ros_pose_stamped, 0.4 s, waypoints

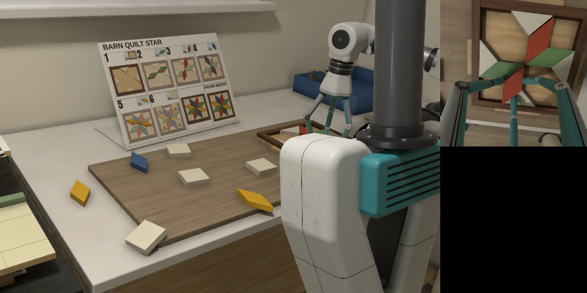R 543 -458 829, 3 3 -100, -37 -93 -4, 44, tips 0 -29 200, 25 14 200, -24 14 199. Base. Camera -221 446 1316, 74 -53 -41, -56 -83 7
pose: {position: {x: 0.5428, y: -0.4582, z: 0.8293}, orientation: {x: -0.982, y: 0.187, z: -0.012, w: 0.016}}
gripper: {position: 0.0444}
thumb: {thumb_x: 0.0000, thumb_y: -0.0293, thumb_z: 0.1996}
index: {index_x: 0.0246, index_y: 0.0142, index_z: 0.1995}
middle: {middle_x: -0.0241, middle_y: 0.0143, middle_z: 0.1995}
base: {forward: 0.0000, left: 0.0000, turn_left: 0.000}

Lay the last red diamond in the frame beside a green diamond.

pose: {position: {x: 0.5435, y: -0.4585, z: 0.8283}, orientation: {x: -0.982, y: 0.187, z: -0.012, w: 0.016}}
gripper: {position: 0.0491}
thumb: {thumb_x: 0.0000, thumb_y: -0.0322, thumb_z: 0.1998}
index: {index_x: 0.0269, index_y: 0.0154, index_z: 0.1996}
middle: {middle_x: -0.0267, middle_y: 0.0156, middle_z: 0.1996}
base: {forward: 0.0000, left: 0.0001, turn_left: 0.000}
